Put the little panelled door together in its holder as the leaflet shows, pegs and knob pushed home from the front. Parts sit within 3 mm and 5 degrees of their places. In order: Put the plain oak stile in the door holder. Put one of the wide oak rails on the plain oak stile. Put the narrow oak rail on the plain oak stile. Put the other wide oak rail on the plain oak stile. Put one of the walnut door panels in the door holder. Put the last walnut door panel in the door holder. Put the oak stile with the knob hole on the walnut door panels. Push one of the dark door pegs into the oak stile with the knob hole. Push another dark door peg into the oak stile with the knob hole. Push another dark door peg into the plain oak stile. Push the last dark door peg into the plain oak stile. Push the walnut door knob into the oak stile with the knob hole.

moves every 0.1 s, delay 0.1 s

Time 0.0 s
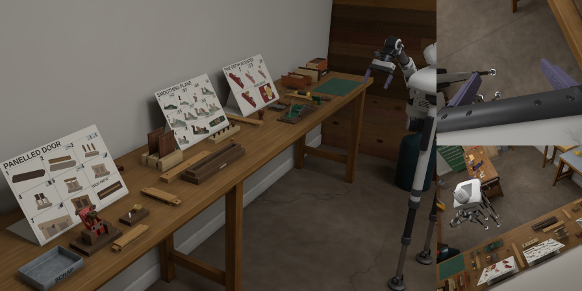C524 R701680834461587470433496574110e776686897

hold
R500499500
R500495500e500495500
R500490500e500490500
R500486500e500485500
R500482500e500481500
R500477500e500478500
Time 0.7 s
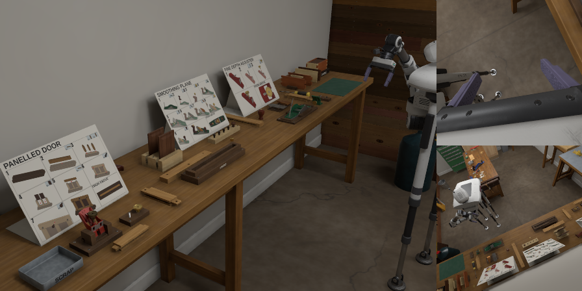C524 R701675834462587470433496574110e776680897

R500473500e499475499
R500475500e499476499
R500478500e500479500
R500480500e500480500
R500479500e500479500
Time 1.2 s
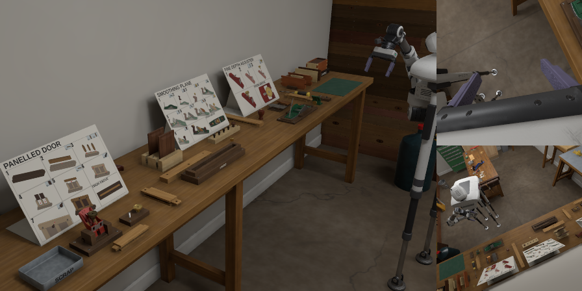C524 R701662834461587470433496574110e776667897

R500479500e500479500
R500480500e500480500
R500482500e500481500
R500480500e500480500
R500480500e500480500
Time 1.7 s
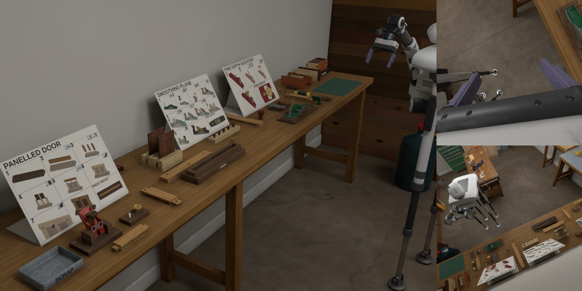C524 R701651834462587470433496574110e776656897

R500481500e500480500
R500480500e500480500
R500479500e500479500
R500479500e500479500
R500480500e500479500
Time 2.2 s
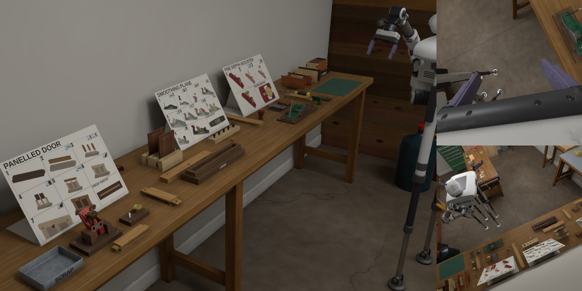C524 R701639834461587470433496574110e776645897

R500479500e500479500
R500479500e500479500
R500480500e500480500
R500480500e500480500
R500480500e500480500
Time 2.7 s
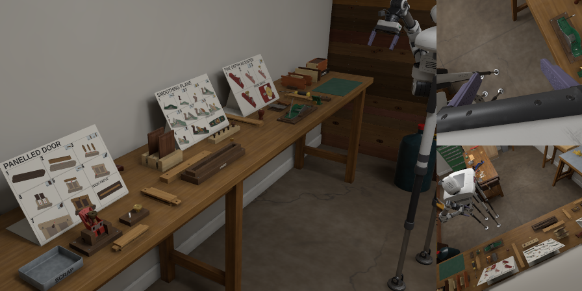C524 R701628834461587470433496574110e776634897

R500481500e500480500
R500485500e501483501
R500490500e501488501
R500495500e501494501
hold
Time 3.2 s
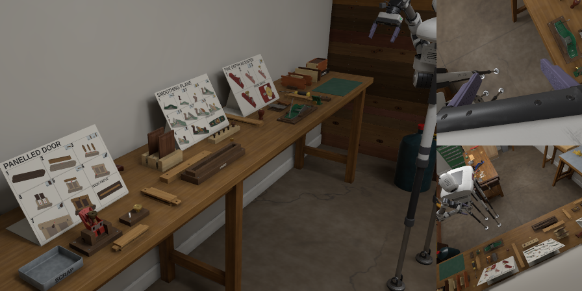C524 R701620834462587470433496574110e776626897

hold
hold
B500502501
B499506503
B499512506
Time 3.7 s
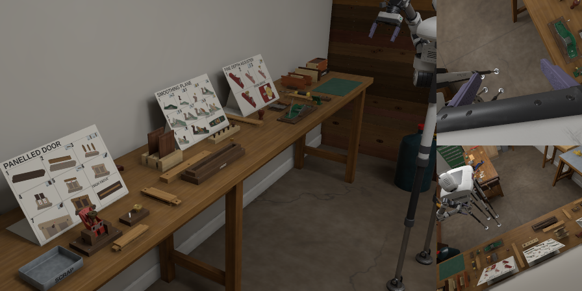C524 R700620833461587469433496574110e775626896

B498518510
B498524513
B497529515
B497533517
B496536519
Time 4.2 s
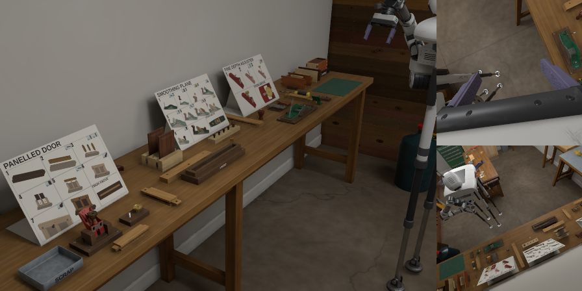C524 R688620818463587468429496571110e760626885

B496539521
B495540522
B495541522
B496541522
B496540521
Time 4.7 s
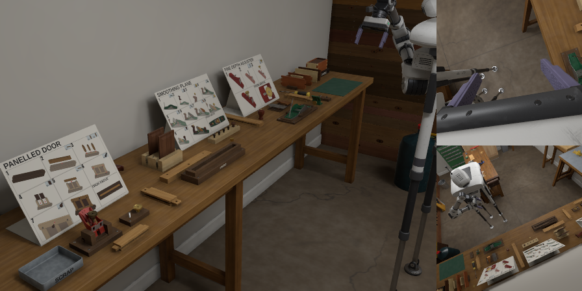C524 R671620792466587465424496565110e737626864

B496538520
B496535519
B497531517
B497527514
B498522512
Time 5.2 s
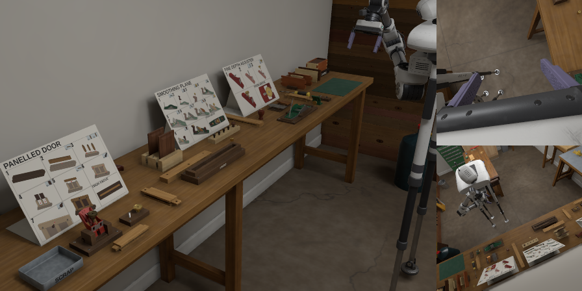C524 R658620769468587463420496559110e719626846

B498516509
B499510506
hold
hold
hold
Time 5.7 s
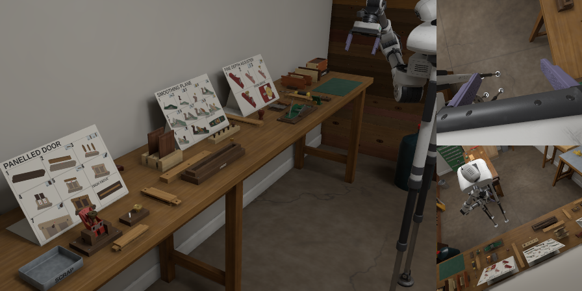C524 R655620762469587462418496558110e714626840

hold
hold
R492507505499502500465
R483515512497505500500
R475522518495508499500
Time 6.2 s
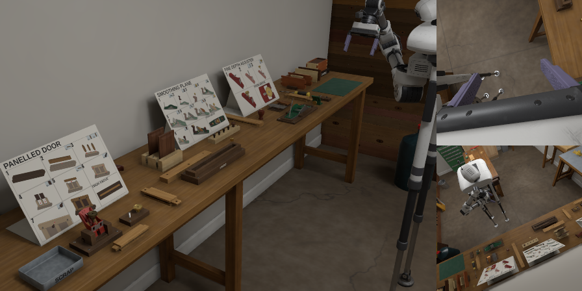C524 R651623765468586461420498561110e715629842

R468528522493510499500
R464532524492513500500
R462534526491516500500
R460534528490517499500
R460534528490519499500
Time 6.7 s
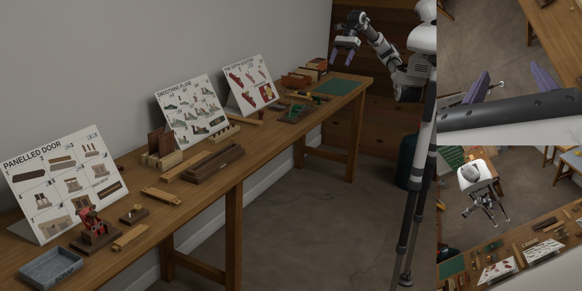C524 R632640777460580456438511577075e717643846

R460534528491521498500
R461535529492521498500
R460535529493522498500
R460535530494523497500
R461535530495523497500
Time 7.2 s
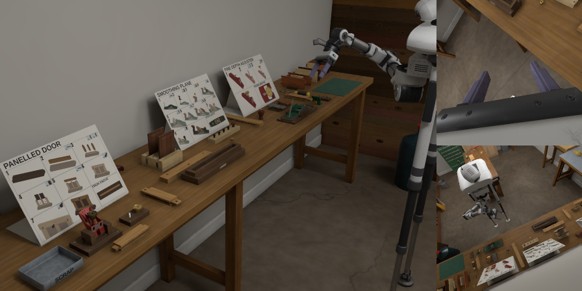C524 R610659792448577463472526592075e717649847

R461535530497523497500
R461535531499522497500
R461535531500522497500
R462535531502521498500e477497499
R462535532503520498500
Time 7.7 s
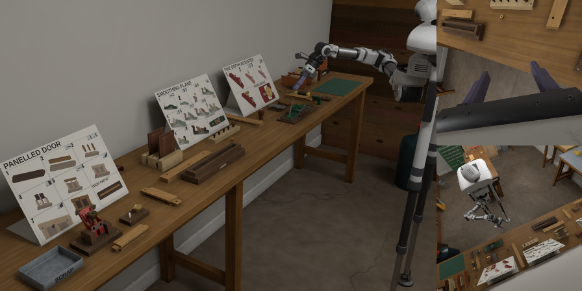C524 R589678807441579483512529595075e708648846

R462535532505519498500
R462535532507517498500
R462534531508515499500
R463533531509513499500
R463533531509511500500
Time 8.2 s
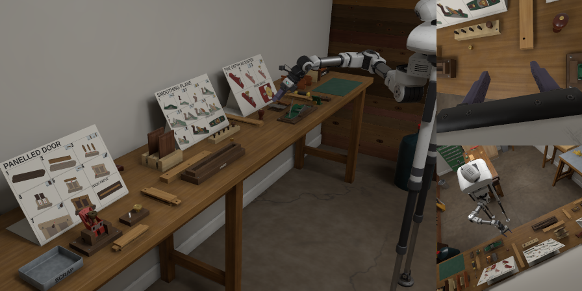C524 R568698823443582509540518590075e689648843

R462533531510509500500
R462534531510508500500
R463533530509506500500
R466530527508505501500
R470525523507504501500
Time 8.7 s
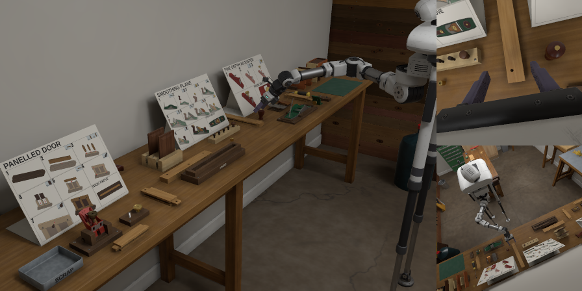C524 R548716839445579529551504586075e669657836

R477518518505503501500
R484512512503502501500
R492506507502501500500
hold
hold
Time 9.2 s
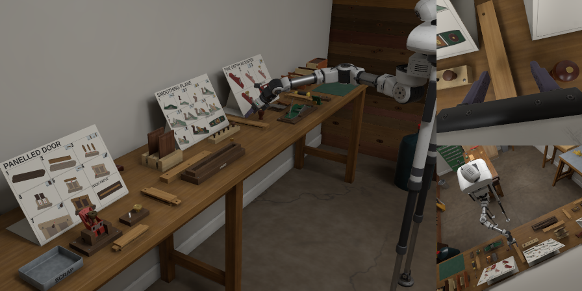C524 R541723844446577534553500585075e661661831

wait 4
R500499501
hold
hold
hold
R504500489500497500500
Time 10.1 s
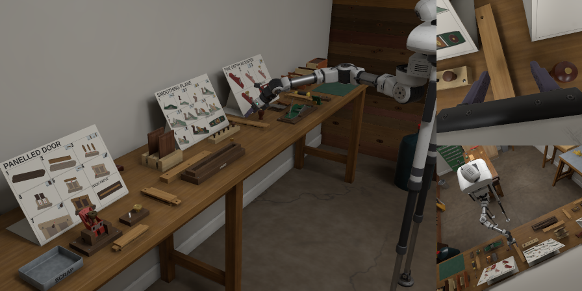C524 R541722844446577534553500584075e662661831

R508500479500494500500
R508500477500494501500
R507501480500495500500
R504501488500497500500
hold
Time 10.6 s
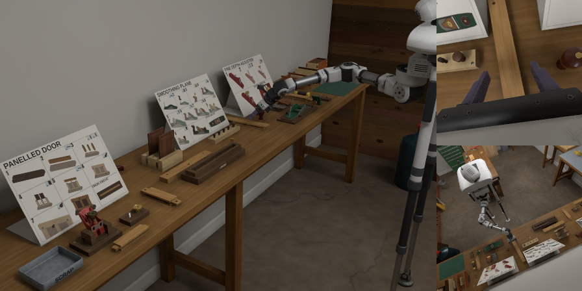C524 R545722835443576530546500589075e666660834

hold
hold
R496509501
R493518503
R493521504500500499500
R493519504
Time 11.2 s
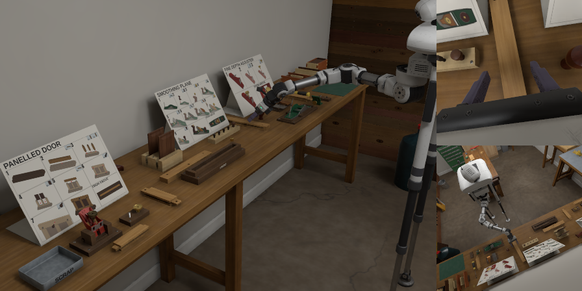C524 R543727835443577529546500589075e663664832

R494517503
R495514502
R498508502
hold
hold
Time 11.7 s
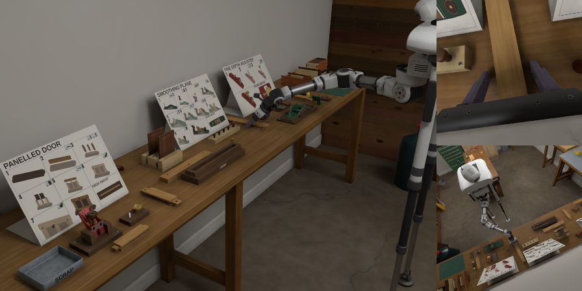C524 R540734836443577529546500589075e661668831

R500500500500500500460
R500500500500500500460
R500500500500500500460
hold
R500500500500500500460
R500500500500500500460
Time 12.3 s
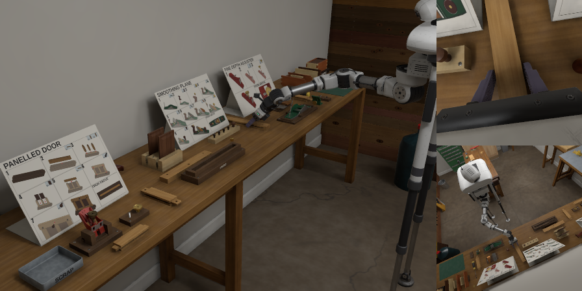C524 R540734837443577529546500589045e661668831

R500498500500500500490
R503490500500499500490
R507480500500499500490
R512474498498500501500
R516473494496501502500
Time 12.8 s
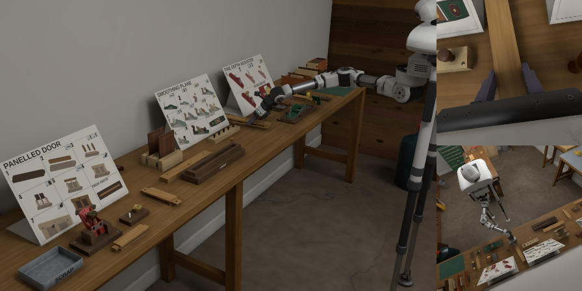C524 R542729836443577529545500589045e665664833

R522474489491500505500
R529476483485500508500
R535475479479500512500e554502523
R537474476474499514500
R538479475472499515500
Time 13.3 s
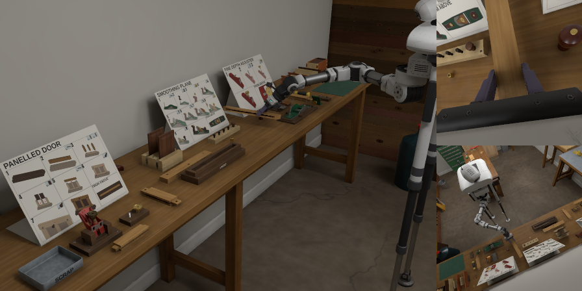C524 R558715828433574508543530585045e688663844

R537485475472500515500
R537494475471500515500
R537501476471499515500
R535509478471499516500
R534517479471500515500
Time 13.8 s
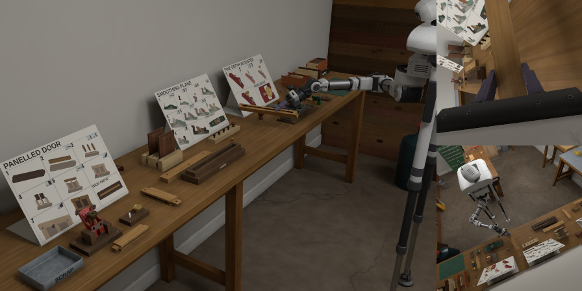C524 R578710816417549474528578556045e720689843

R534523479472500515500
R534526480473500514500e541577444
R532526481476500513500e533570436
R529524482480500511500
R523519485486499508500
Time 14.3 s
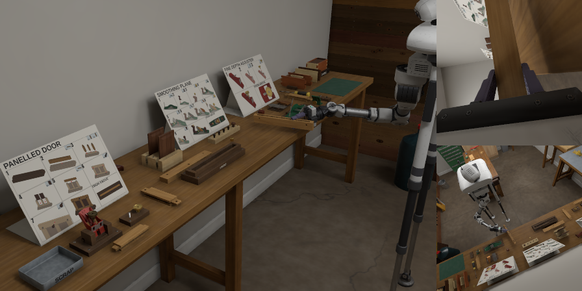C524 R596722806409510460506599512045e741726815

R516514489491499505500
R509508494
R503503497498500501500
hold
hold
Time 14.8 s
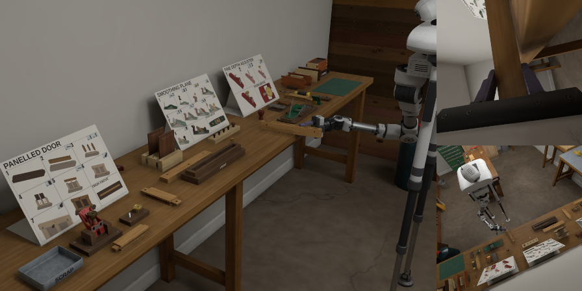C524 R602727803409500459500600500045e744732805

hold
R500501500
R500503500
R500505500
R500505500
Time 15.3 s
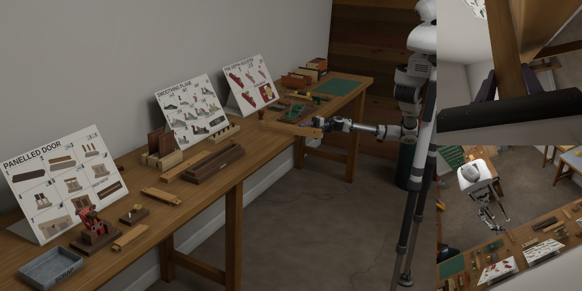C524 R602728803409499459499600500045e743733803

R500506500
R500500500500500500500
R500500501500500499500
hold
hold
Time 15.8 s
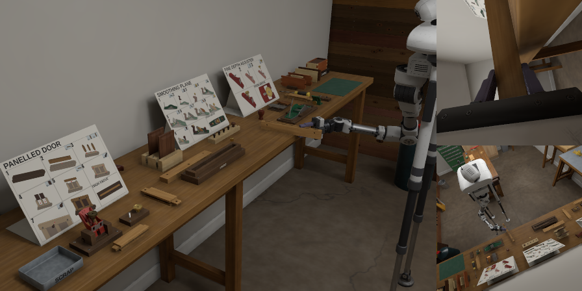C524 R602728803409499458498600500045e743733803

hold
hold
R500501500499500499527
R500501500499501498500
hold
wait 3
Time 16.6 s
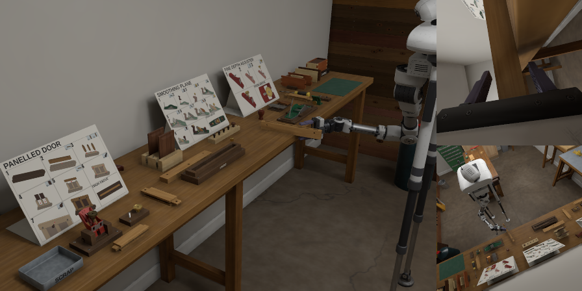C524 R602728803409500459500600500072e744733804

hold
R506499503
R516499507
R522497510501500500500
R523494510502499499500
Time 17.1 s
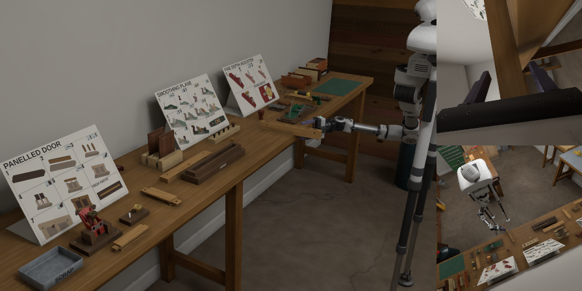C524 R607728805409500459500600500072e748731803

R514488509507499496500
R500482506515500492500e508465539
R490480504521500488500e501445558
R486480503525500487500e493426567
R486480503527499486500e484415564
